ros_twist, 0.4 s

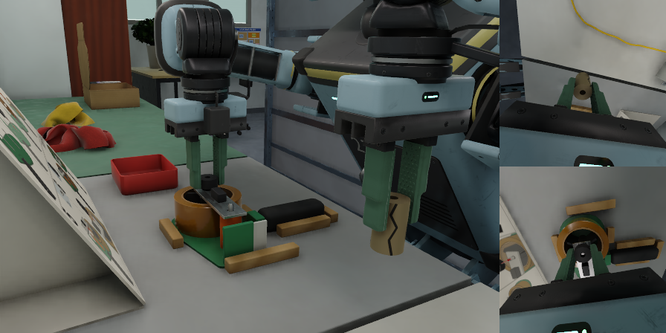R 472 6 79, 0 -1 -100, -99 -13 0, 29. L 396 314 132, 1 0 -100, 100 7 1, 29. Base. Camera 656 579 279, -39 -87 -29, -91 40 1

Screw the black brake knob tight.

right_twist: {linear: {x: 0.001, y: 0.001, z: 0.000}, angular: {x: 0.00, y: 0.03, z: -2.21}}
right_gripper: {position: 0.000}
left_twist: {linear: {x: 0.000, y: 0.000, z: 0.000}, angular: {x: 0.00, y: 0.00, z: 0.00}}
left_gripper: {position: 0.000}
cmd_vel: {linear: {x: 0.000, y: 0.000}, angular: {z: 0.000}}
